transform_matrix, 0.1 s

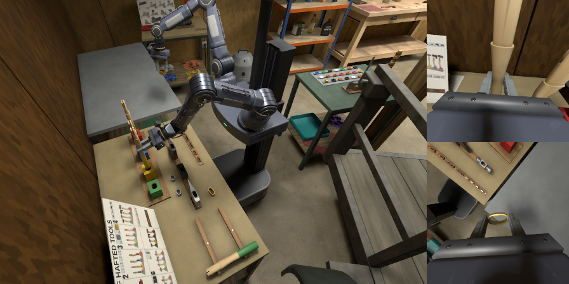R 374 -429 1082, 12 12 -99, 71 -71 0, 46. L 658 46 968, 96 0 -27, 0 -100 0, 24. Base. Camera 622 800 1746, -30 -60 -74, -89 45 -1
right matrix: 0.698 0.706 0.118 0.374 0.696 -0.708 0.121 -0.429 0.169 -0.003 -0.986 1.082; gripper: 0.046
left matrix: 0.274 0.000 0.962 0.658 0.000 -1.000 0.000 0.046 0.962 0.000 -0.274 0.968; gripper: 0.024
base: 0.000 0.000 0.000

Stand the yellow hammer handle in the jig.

right matrix: 0.698 0.706 0.118 0.374 0.696 -0.708 0.120 -0.429 0.169 -0.002 -0.986 1.083; gripper: 0.036
left matrix: 0.273 0.000 0.962 0.658 0.000 -1.000 0.000 0.046 0.962 0.000 -0.273 0.963; gripper: 0.000
